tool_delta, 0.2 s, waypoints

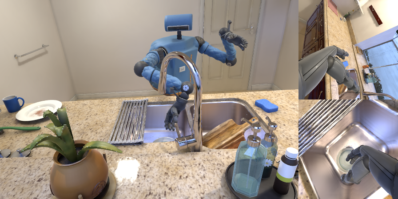R 70 603 879, -19 59 -79, -45 66 60, 47, tips 17 15 124, 26 78 125, 6 79 125, -15 78 121. L 565 281 1343, -40 3 -91, -85 -38 36, 96, tips 17 13 122, 29 -106 124, 6 -107 125, -18 -107 121. Camera 792, -4 44 90, 100 8 0

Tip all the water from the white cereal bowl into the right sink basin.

R487525497494499517501t500500500i500500500m500500500r500500500 L500500500500500500500
